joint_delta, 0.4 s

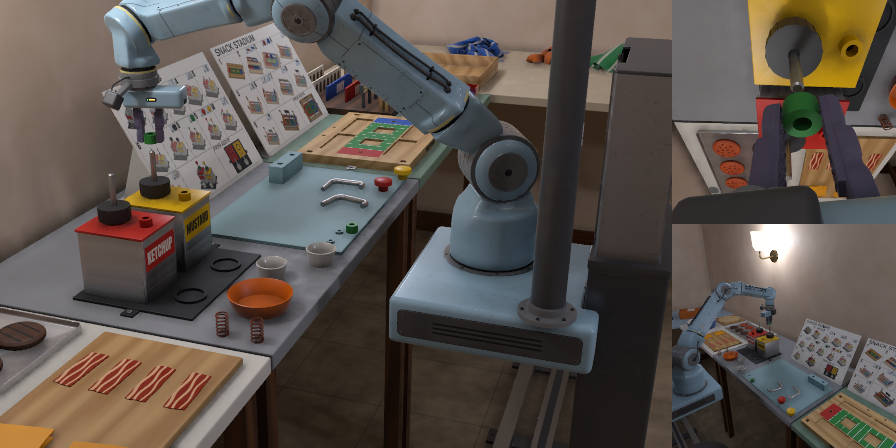R joints -26 45 -33 66 -2 89 44, 670 110 234, 0 0 -100, -97 -26 0, 22. Torso joints 513. Base. Camera -178 1432 688, 32 -87 -38, -94 -34 -1

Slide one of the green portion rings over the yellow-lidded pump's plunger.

R499501501506506489503478 B500500500
